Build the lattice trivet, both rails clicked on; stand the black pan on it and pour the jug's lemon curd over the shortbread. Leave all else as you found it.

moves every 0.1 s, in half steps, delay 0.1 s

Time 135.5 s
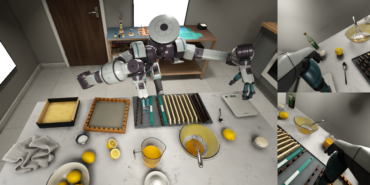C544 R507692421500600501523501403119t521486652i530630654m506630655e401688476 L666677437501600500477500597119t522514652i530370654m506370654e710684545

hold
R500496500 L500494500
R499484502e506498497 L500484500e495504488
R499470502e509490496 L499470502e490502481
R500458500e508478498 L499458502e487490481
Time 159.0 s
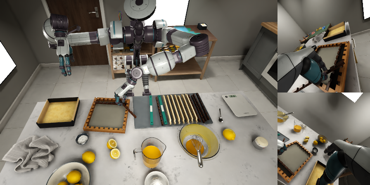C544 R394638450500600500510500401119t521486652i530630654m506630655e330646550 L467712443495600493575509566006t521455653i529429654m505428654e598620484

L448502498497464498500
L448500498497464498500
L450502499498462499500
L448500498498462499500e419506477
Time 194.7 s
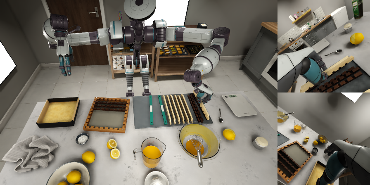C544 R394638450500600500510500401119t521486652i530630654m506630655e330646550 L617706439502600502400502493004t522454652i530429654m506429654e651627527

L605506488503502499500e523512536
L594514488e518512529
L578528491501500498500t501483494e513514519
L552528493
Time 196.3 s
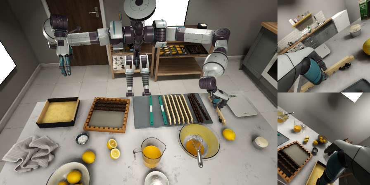C544 R394638450500600500510500401119t521486652i530630654m506630655e330646550 L644716435509600501401509495004t522454653i530429654m505429654e656632534

L502514501
L500510500t501487496
hold
hold
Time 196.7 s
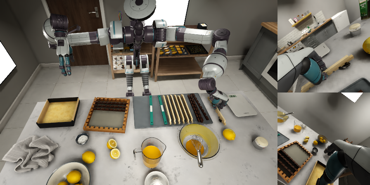C544 R394638450500600500510500401119t521486652i530630654m506630655e330646550 L644718435509600500401509496004t522454652i529429654m506429655e657633534

hold
hold
hold
Lt500491497i500507497m500504498
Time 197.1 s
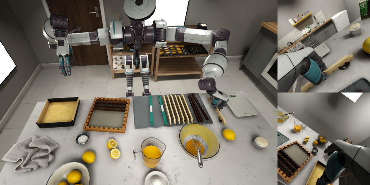C544 R394638450500600500510500401119t521486652i530630654m506630655e330646550 L644718435509600500401509496005t522454652i529429654m506429655e657633534

Lt500497499i500502499m500501499
Lt500501500i500499500m500499500
hold
Li500499500m500499500
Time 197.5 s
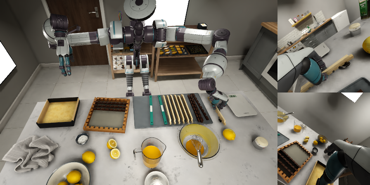C544 R394638450500600500510500401119t521486652i530630654m506630655e330646550 L644719435509600500401509496007t521455653i530427654m506428655e657633534

Lt500501500i500499500m500499500
Lt500502500i500498500m500498500
Li500498500m500498500
L500498500i500499500
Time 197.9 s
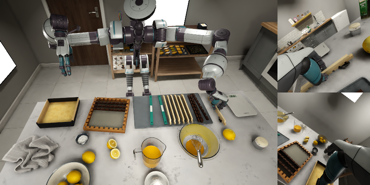C544 R394638450500600500510500401119t521486652i530630654m506630655e330646550 L644719435509600500401509496011t521457653i530425654m506426655e657633534

L500488500m500498500
L500476500t500501500m500499500e500484504
L495460502t500502500
L484450500
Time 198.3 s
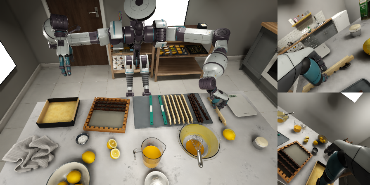C544 R394638450500600500510500401119t521486652i530630654m506630655e330646550 L644715435509600500401509495013t521458653i530425654m506424655e657632535

L464460503
L442478504e487486481
L416496506503498499500e476488461
L400506506e470494451
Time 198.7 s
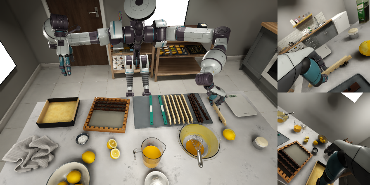C544 R394638450500600500510500401119t521486652i530630654m506630655e330646550 L635708436509600500401509495014t521459653i530425654m506424655e656629534

L403524505501498498500e468502447
L417538504e470510451
L442538504e478510465
L467526502
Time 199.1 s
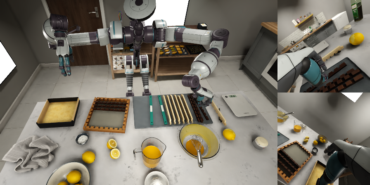C544 R394638450500600500510500401119t521486652i530630654m506630655e330647550 L616714437510599500401510494014t521459653i530425654m506424655e649629524

L485516503
hold
hold
hold
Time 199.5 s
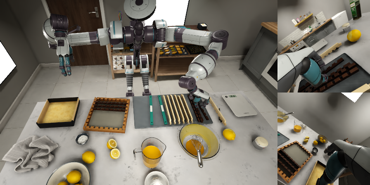C544 R394638450500600500510500401119t521486652i530630654m506630655e330646550 L613717437510599500401510494014t521459653i530425654m506424655e647630521

L501504498502498501500
L499508497501498503500
L499510497
L501508498
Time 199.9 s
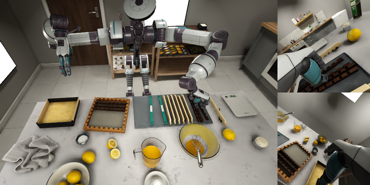C544 R394638450500600500510500401119t521486652i530630654m506630655e330646550 L613718437509600501401509493014t521459653i530425654m506424655e647631520

L506504501
L511502501t500500501
L515502502
L520502502
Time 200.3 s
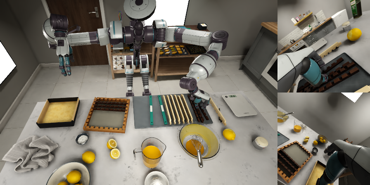C544 R394638450500600500510500401119t521486652i530630654m506630655e330646550 L614718437509600501401509494014t521459653i530425654m506424655e648631521

L523504504
L524504502t500501500
L522504501
L522504501t501501500e506496510
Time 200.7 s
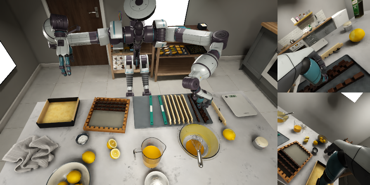C544 R394638450500600500510500401119t521486652i530630654m506630655e330646550 L618718437508600501401508493015t521460653i530425654m506424655e650632523

L520504502
L515502502
L508498502
L500494500t500499500
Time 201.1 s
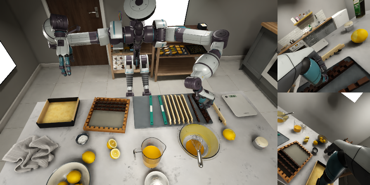C544 R394638450500600500510500401119t521486652i530630654m506630655e330646550 L622718438508600501401508493015t522460653i530425654m506424655e651631525

L482492499
L466492499499500502500
L455496502498500503500
L451500502500500504500e486496481
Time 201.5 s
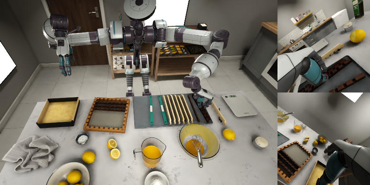C544 R394638450500600500510500401119t521486652i530630654m506630655e330646550 L617717438508600500401508493014t522459653i530425654m506424655e650631524

L449502501500500504500e481494476
L449502501500500504500
L458502502500502504500
L470500499
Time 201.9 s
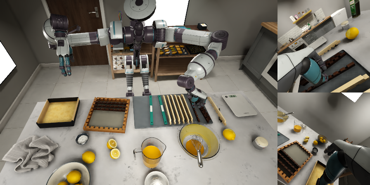C544 R394639450500600500510500401119t521486652i530630654m506630655e331647550 L606717438505600499400505494014t522459653i530425654m506424655e647631520

hold
L497500501
hold
hold
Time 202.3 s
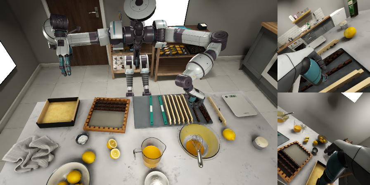C544 R394638450500600500510500401119t521486652i530630654m506630655e331647550 L603717438504600499400504494014t522459653i530425654m506424655e646631519

L500508500
L499514502502500501500
L499518502
L500516500
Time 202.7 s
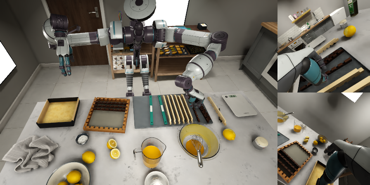C544 R394638450500600500510500401119t521486652i530630654m506630655e330647550 L603719438503600500400503494014t522459653i530425654m506424655e646632518

L501516498
L500514500
hold
hold
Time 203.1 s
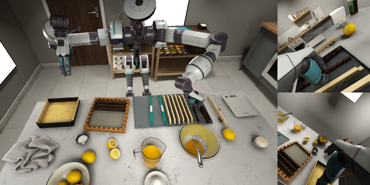C544 R394638450500600500510500401119t521486652i530630654m506630655e331647550 L603722438503600500400503494014t522459653i530425654m506424655e646633518

L500500500
hold
Lt499498500i500501500m500502500
Lt499494500i500504500m500505500
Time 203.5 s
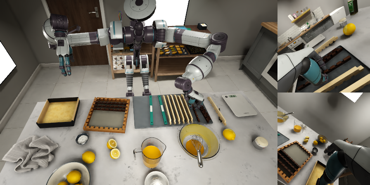C544 R394638450500600500510500401119t521486652i530630654m506630655e331647550 L603722438503600500400503494014t522459653i530425654m506425655e646633518

Lm500505500
Li500504500m500504500
Lt501496498i500501499m500501499
Lt501492497i500503498m500502498
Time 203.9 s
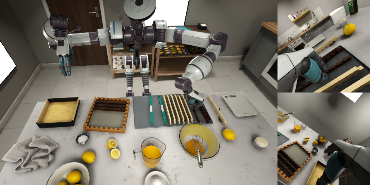C544 R394638450500600500510500401119t521486652i530630654m506630655e331647550 L603722438503600500400503494007t521456654i530428655m506428655e646633518

Lt501490496i500504498
Lt501490497i500506498m500503498
L500496500
L500488500e498488499
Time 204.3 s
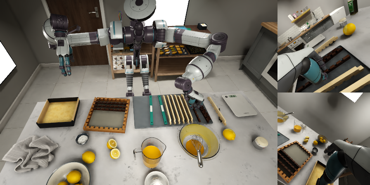C544 R394638450500600500510500401119t521486652i530630654m506630655e331647550 L603722438503600500400503494006t522454653i530428654m506428654e646633518

L500478500
L500460500
L498448499
L488452498500504500500
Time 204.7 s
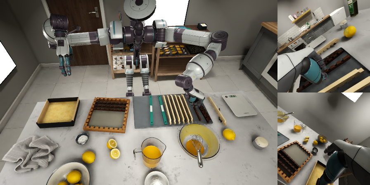C544 R394639450500600500510500401119t521486652i530630654m506630655e330646550 L603716438503600500400503494006t522454653i530428654m506428654e646631519

L473468499501508498500e491482492
L452484496501514498500e479480479
L431494491500522500500
L410500489500528500500
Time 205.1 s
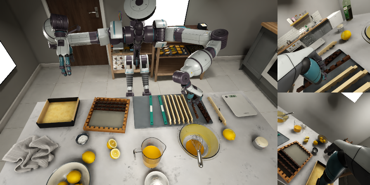C544 R394638450500600500510500401119t521486652i530630654m506630655e330647550 L596710438504600500400504502006t522454653i530428654m506428654e644627517

L398502489503530499500e457492453
L393500490503532499500e451484452
Re499498502 L392498488500534500500e450488454
L391500489500534500500e449494453
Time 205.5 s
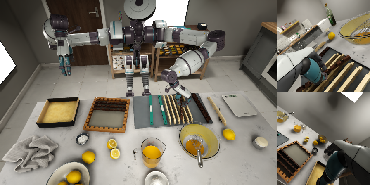C544 R394639450500600500510500401119t521486652i530630654m506630655e331647549 L574710435505600500403505525006t522454653i530428654m506428654e635625508

Re499492506 L392496488500534500500e446490454
L395502491502532501500e445496455
L394502489502532501500e441494458
Re500502500 L392498488499534502500e442494461
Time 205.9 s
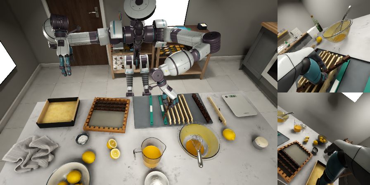C544 R394638450500600500510500401119t521486652i530630654m506630655e330646550 L551710433505600500412505548006t522454653i530428654m506428654e623623498

L393502490500534500500e439494461
L392494488499534502500e434490463
L393504490500532500500e434498463
L394500489500532500500e436502467
